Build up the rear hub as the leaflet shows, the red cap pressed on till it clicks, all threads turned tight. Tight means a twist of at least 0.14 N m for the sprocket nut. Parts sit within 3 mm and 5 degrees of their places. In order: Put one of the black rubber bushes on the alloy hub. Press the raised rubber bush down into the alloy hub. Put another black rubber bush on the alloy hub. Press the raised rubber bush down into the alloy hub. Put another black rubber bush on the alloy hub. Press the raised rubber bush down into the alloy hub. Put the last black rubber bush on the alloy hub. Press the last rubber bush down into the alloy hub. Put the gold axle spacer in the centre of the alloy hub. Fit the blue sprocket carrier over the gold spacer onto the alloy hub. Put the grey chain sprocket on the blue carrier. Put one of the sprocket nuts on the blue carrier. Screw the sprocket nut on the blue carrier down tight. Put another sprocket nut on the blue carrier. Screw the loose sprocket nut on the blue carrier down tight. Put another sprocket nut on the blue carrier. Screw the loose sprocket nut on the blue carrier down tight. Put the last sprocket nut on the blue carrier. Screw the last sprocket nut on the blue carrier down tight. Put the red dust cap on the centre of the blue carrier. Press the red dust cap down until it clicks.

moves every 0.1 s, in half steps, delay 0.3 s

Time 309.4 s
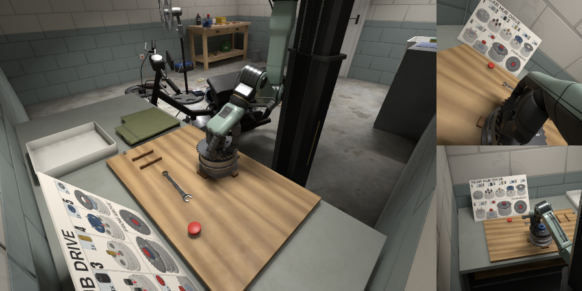C534 R504609391496600496421495439009t523536629i524576630m508552589r487548579e561593486

R479502510t500499500
R475504511
R479502524
R477500531i498505503
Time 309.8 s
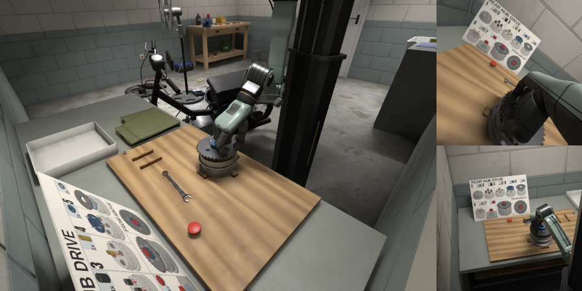C534 R509609397496600496421494439007t523537628i524575629m508553589r487548579e563593491

R463504517i497506504
R453510496i497507506
R465514490i496510507
R494506486i499504502
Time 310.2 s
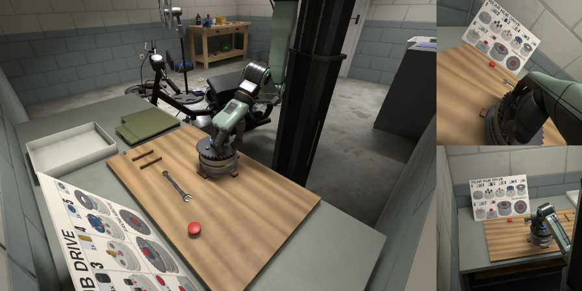C534 R507608398495600496422494438006t523536628i525571626m508553589r487548579e563593491

R513498482500500500500i500499499
R514500475t500501500
R507500465
R501500467i500499499
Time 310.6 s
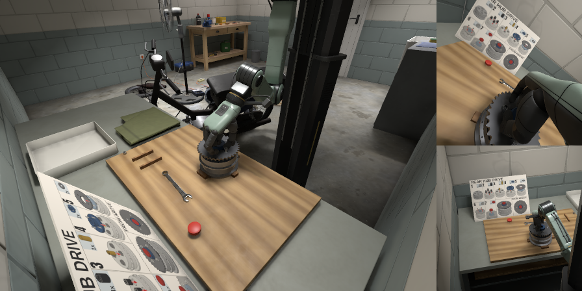C534 R502609396496600497421495439011t521536629i523579632m508553589r487548579e561593487

R523500500t502505498i500499499
R547500538
R530498541r500500501
R494498523t499500500
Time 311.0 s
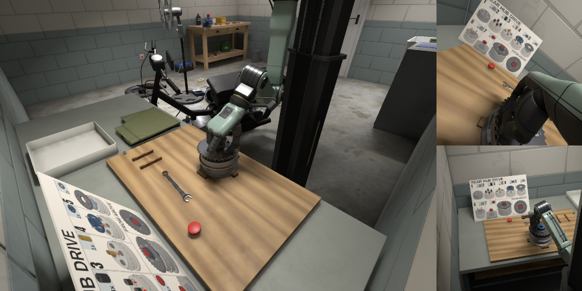C534 R505609391496600497421495439011t522535629i523577631m508553589r487548579e561593486

R475500511t499499501
R475500511
R483500520i500499500
R490498521i500498500
